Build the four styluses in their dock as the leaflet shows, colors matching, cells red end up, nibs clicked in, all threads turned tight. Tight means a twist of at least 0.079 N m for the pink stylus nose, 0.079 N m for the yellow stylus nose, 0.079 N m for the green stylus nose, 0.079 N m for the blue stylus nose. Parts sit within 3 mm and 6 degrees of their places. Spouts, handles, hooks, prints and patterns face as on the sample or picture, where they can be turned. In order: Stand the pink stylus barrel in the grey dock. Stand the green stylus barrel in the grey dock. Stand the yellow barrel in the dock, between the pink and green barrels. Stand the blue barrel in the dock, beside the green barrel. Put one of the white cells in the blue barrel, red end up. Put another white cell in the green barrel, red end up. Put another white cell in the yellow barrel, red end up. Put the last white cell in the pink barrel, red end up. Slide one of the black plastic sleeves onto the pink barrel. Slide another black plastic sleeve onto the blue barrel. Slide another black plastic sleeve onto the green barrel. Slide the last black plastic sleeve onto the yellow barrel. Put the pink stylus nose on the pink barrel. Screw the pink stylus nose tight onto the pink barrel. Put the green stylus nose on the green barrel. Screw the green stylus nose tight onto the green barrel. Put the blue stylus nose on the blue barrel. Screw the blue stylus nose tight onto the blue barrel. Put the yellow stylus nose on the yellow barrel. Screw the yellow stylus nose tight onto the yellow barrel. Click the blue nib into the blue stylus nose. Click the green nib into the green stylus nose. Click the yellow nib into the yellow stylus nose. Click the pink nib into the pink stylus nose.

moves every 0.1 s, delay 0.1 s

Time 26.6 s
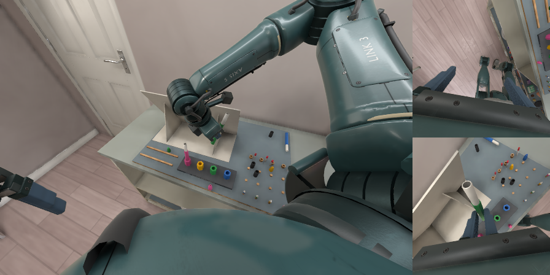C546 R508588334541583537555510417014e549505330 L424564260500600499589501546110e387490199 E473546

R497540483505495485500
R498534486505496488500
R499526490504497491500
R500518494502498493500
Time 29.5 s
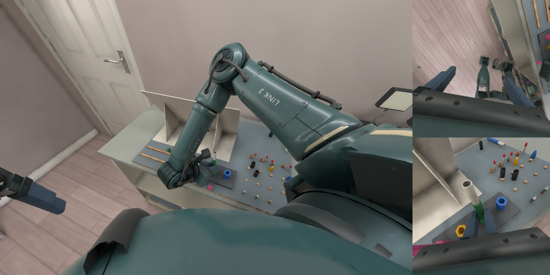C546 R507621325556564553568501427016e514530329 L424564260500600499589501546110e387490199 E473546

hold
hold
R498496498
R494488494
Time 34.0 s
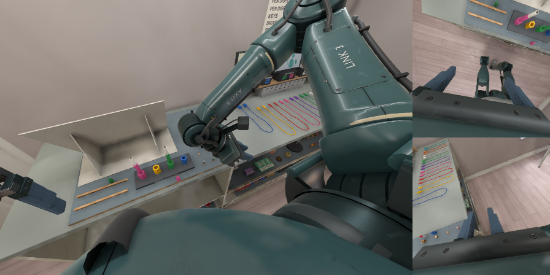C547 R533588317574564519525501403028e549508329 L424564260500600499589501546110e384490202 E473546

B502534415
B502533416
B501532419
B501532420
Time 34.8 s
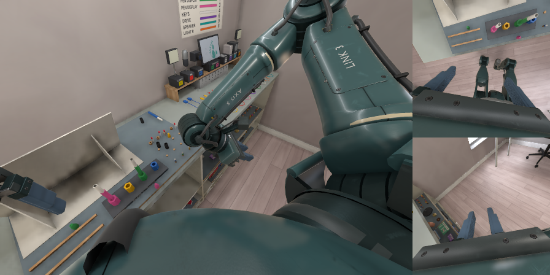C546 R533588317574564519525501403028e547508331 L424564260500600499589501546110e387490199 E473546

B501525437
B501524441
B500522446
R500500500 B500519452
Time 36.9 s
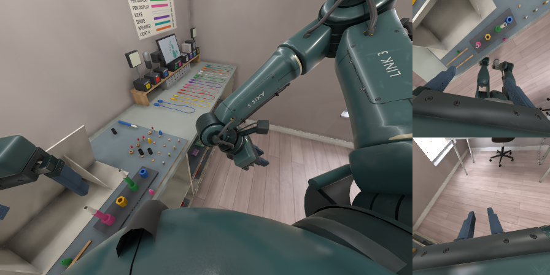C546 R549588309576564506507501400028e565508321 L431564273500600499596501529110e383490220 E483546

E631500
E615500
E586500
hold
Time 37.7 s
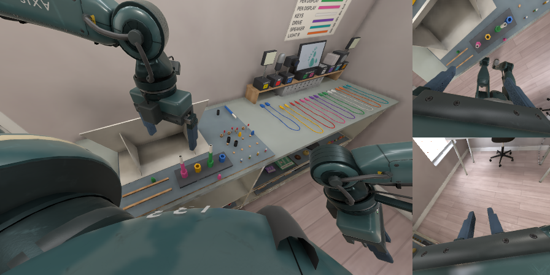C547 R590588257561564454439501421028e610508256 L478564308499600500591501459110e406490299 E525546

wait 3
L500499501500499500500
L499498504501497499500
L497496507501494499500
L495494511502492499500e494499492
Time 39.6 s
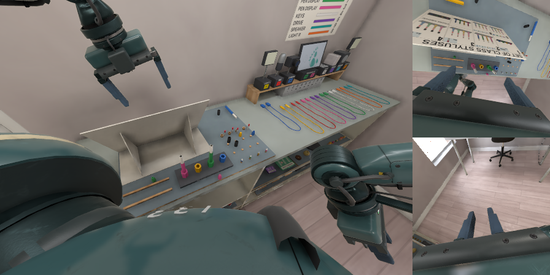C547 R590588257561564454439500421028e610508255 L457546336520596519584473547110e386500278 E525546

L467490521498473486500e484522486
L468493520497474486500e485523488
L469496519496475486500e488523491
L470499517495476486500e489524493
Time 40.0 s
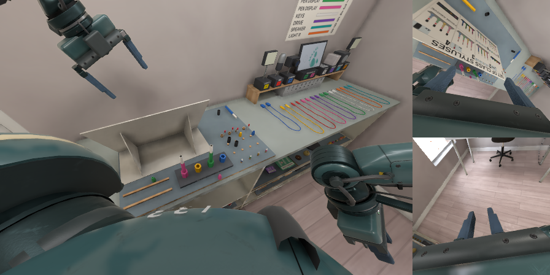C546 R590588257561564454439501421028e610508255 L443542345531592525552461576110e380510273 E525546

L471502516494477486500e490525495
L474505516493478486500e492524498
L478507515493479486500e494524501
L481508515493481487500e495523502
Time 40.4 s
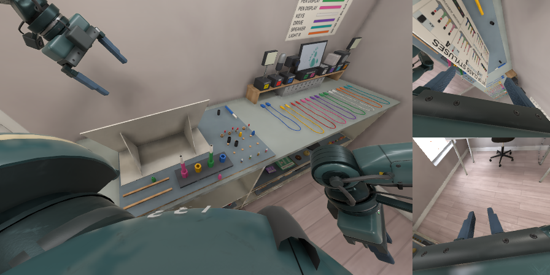C546 R590588257561564454439501421028e610508255 L432543351540587529519461590110e377518272 E525546

L483509514492483488500e497522506
L486510513491485489500e498520507
L489511513492486489500e499518507
L491510513492487490500e500515507
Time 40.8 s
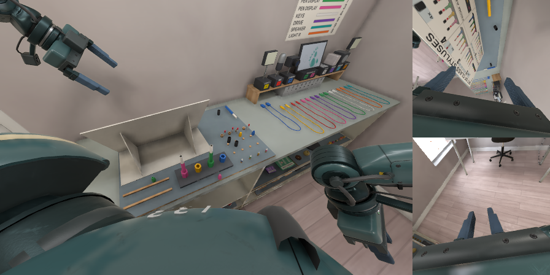C547 R590588257561564454439500421028e610508255 L425547357549582530488472595110e375528274 E525546

L493509512492488492500e501513509
L494509511493489493500e501512509
L496508510494491494500e501510508
L497506509494492495500e501509508
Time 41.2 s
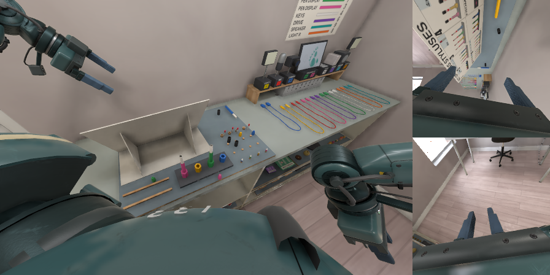C547 R590588257561564454439500421028e610508255 L422551363554579531467486593110e375534277 E525546

L498506508494493495500e502506507
L498505507495494496500e501504507
L499504506496495497500e501503505
L500502505498496498500e500503504
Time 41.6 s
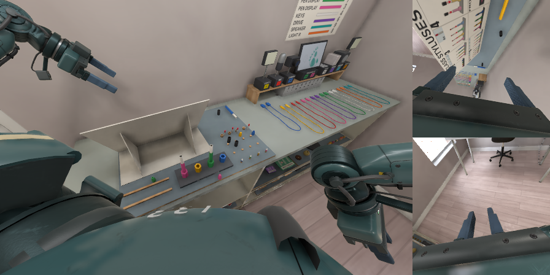C547 R590588257561564454439500421028e610508255 L421554366556577530457497590110e376537280 E525546

L500502503498498499500
L499501502499499499500
hold
hold
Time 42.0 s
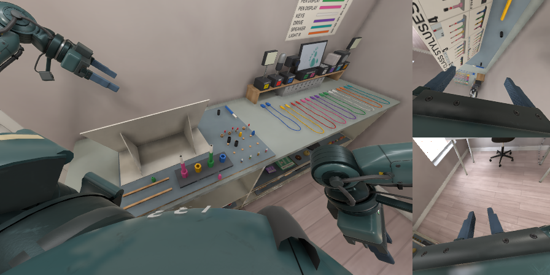C547 R590588257561564454439500421028e610508255 L420554368557577530453501588110e377537282 E525546

hold
R503497508503502501500 L497511501500500500460
R506494517507505502500 L494523502500500500460
R512494526511508503500 L490536504500500499460
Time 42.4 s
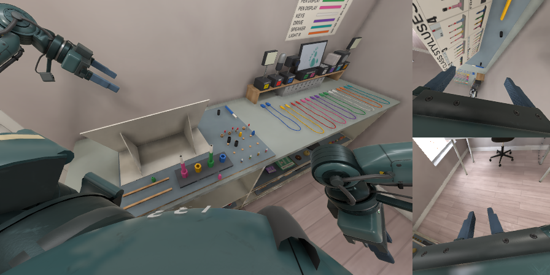C546 R590588258560565454438501421028e610507254 L420556368557577530453501588107e376537281 E525546

R518497531513510503500 L487545506500501498460
R522499534515511503500 L486550506501501498460
R522500534515511504500 L486551506501500499460
R522501533515511504500e509502486 L487551506500500500460
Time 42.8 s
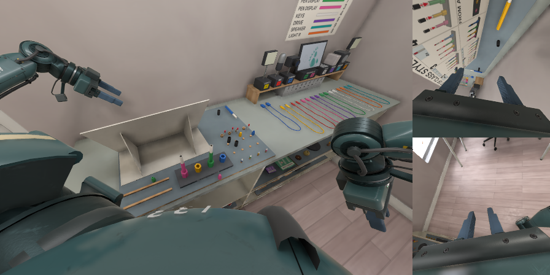C547 R597586271551576459427512432028e615507247 L415574370559575529454501589071e376537279 E525546

R523502533515511504500e507502489 L488551506500500500466
R523503534516511504500e509508490 L488552506
R523504533516511503500e512517491 L488552506
R523507532515511503500e511519493 L489552506500500501500
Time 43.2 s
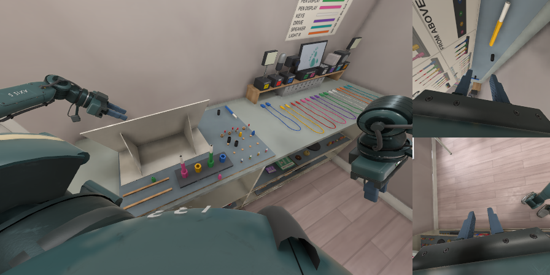C547 R607587286539587470416520450028e619509242 L410597373560574529454502589035e377538283 E525546

R523509532515511504500e507513496 L490551506
R520510528513509503500 L491544505499499502500
R516511522511507502500 L493536503
R511513515508505502500 L495527502500499502500
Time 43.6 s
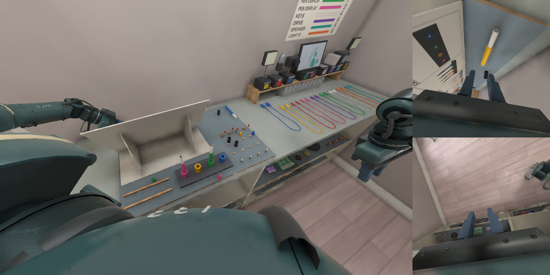C547 R617591300530594485408525470028e623516240 L405620375559576529454502589028e383542296 E525546

R506512509505503501500 L497518502500500502500
R502508504 L499509501
hold
R500500500500500500500
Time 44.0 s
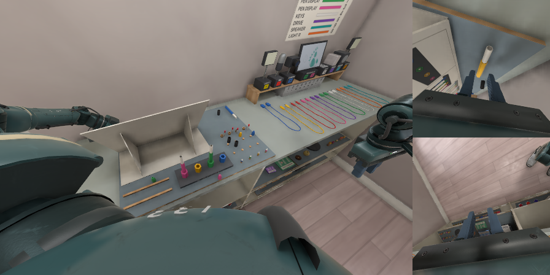C547 R620596304528595490406525475028e623518241 L404627376557576529453501589028e385543298 E525546

hold
L500502500
L501510500
L501518500
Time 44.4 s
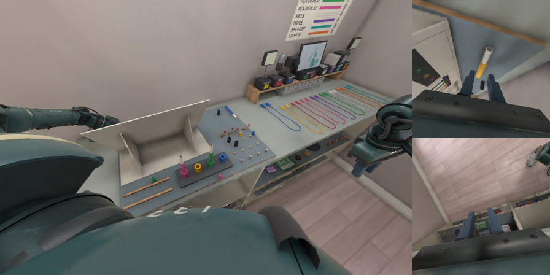C546 R620595304528595490406525476028e623518241 L404628376557576529453501588028e385543299 E525546

L501517500
L500511500
L500505500
hold
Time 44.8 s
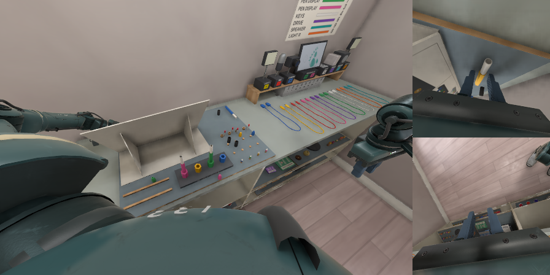C546 R620595304528595490406525476028e623518241 L404634376557576529453501588028e387546302 E525546

hold
L500500500500500500472
hold
hold
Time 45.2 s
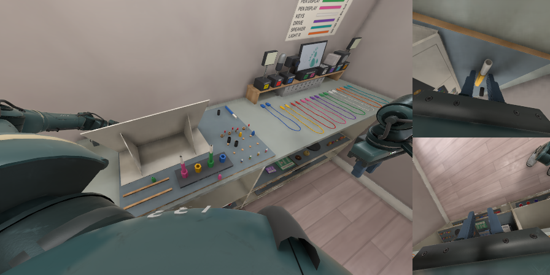C546 R620595304528595490406525476028e623518241 L404634376557576529453501588021e387546302 E525546

hold
L500498500
L500492500
L502485502
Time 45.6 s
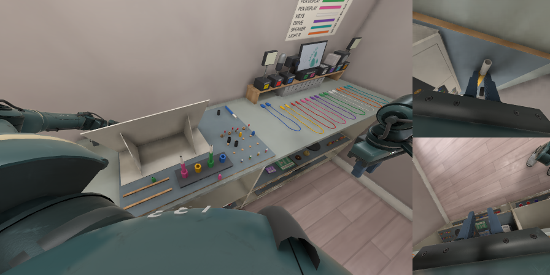C547 R620595304528595490406525476028e623518241 L404633376557576529453501588015e387546302 E525546

L512483507499504501500
L525484513497509502500
L536480518497511503500e513495520
L539475519497511505500
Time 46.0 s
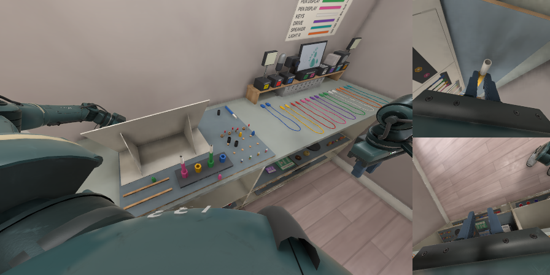C546 R620595304528595490406525476028e623518241 L412626380558578522461503592015e388545303 E525546

L539469517498511506500
L539467513498511506500
L538464510499510506500
L537462506499509507500
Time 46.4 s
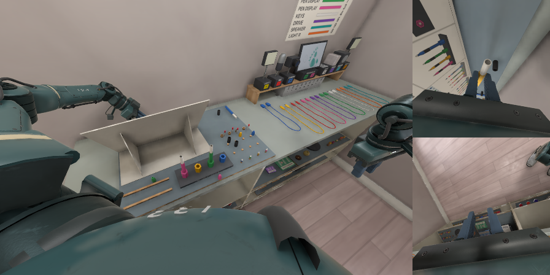C547 R620595304528595490406525476028e623518241 L430611387552585510478502598015e394539311 E525546

L535461502499509507500
L535459499499509507500
L533459495500508507500
L532458492500507507500e508479504
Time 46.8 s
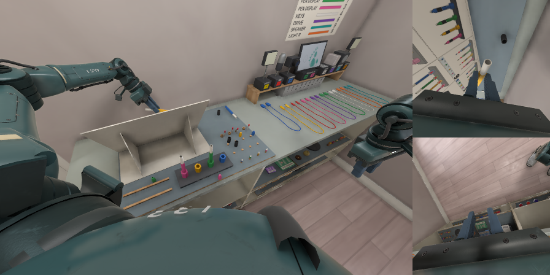C547 R620595304528595490406525476028e623518241 L443595387545589503489502599015e397534314 E525546

L531458489501507507500
R500500500 L530457487501507507500
L529457485502507506500
L528458483502507505500
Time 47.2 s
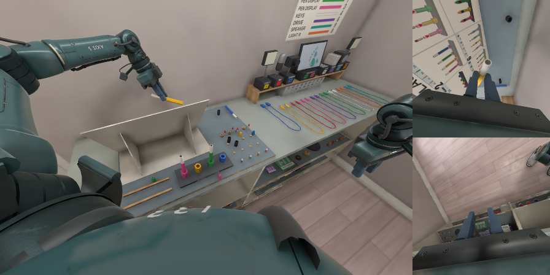C547 R620595304528595490406525476028e623518241 L456577382535594501499499600015e401525316 E525546

L527459481503507506500
L527459478503507506500
L527462474504507507500e510477500
L527467471504507509500
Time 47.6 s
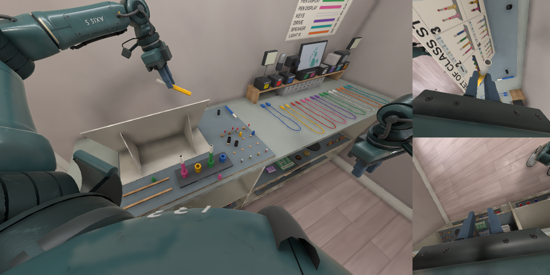C547 R620595304528595490406525476028e623518241 L469557372524597503511494599015e405515316 E525546

L526476467505507512500
L525489465506508514500
L521505466506507515500
L517518469505506516500
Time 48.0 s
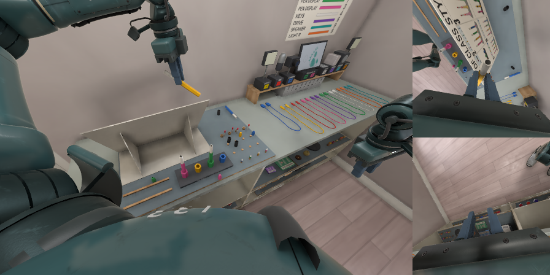C546 R620595304528595490406525476028e623518241 L480552358505599511524489596015e411507317 E525546

L513529472505506517500
L510536473505507517500e526490508
L508540475505507517500e530491509
L507541476505506517500
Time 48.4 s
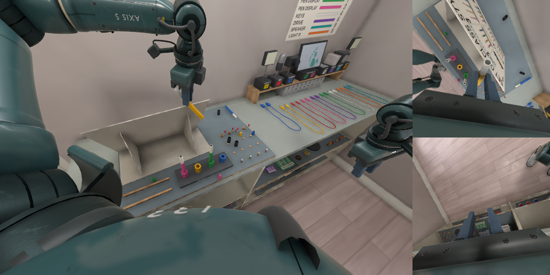C546 R620595304528595490406525476028e623518241 L484566346481596519536489593015e422503320 E525546

L506541477505506517500
L506539478505506517500
L506537480505506517500
L506536481505506517500
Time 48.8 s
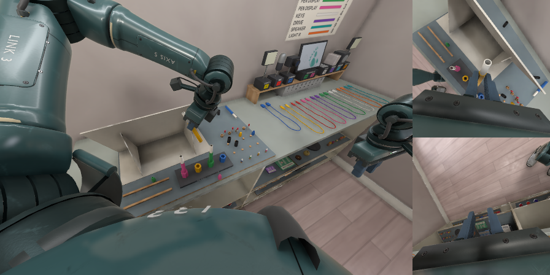C547 R620595304528595490406525476028e623518241 L487581338461588528545492589015e436503325 E525546

L506535483505505516500
L506533484506505516500e559517503
L506527486505505514500e552517499
L505521489504504512500
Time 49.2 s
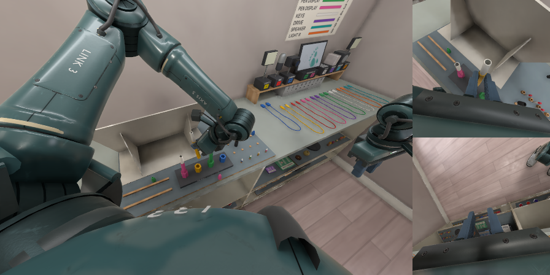C547 R620595304528595490406525476028e623518241 L489596330443573539554497584015e461509328 E525546

L503516492503502509500
L503511494502501506500
hold
L500501499
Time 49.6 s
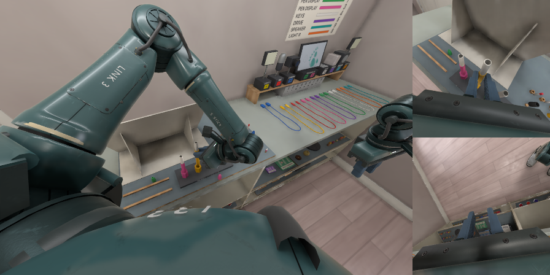C547 R620595304528595490406525476028e623518241 L491602327436564543557500582015e476516327 E525546

hold
L500500500
hold
L500503500
L499506500
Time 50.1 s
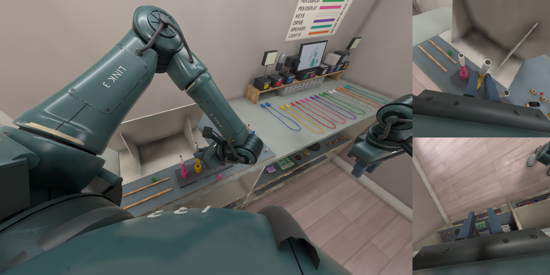C546 R620595304528595490406525476028e623518241 L491602327436564543557500582015e476516327 E525546

L499507500
L500507500
L500507500
L500507500
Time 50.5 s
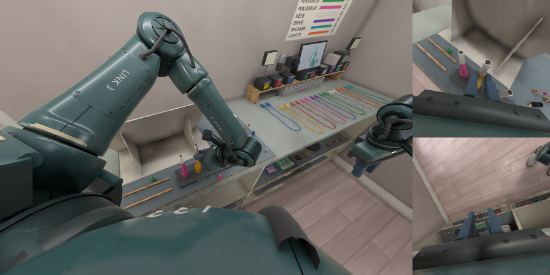C546 R620595304528595490406525476028e623518241 L491606327436564543557501582015e477519328 E525546

L500508500
L500510500
L500511500500501500500
L500511500
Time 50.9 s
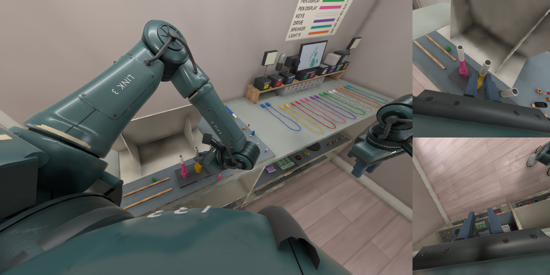C546 R620595304528595490406525476028e623518241 L491609327436564543557500582015e478521328 E525546

L500510500
L500508500
L500505500
hold
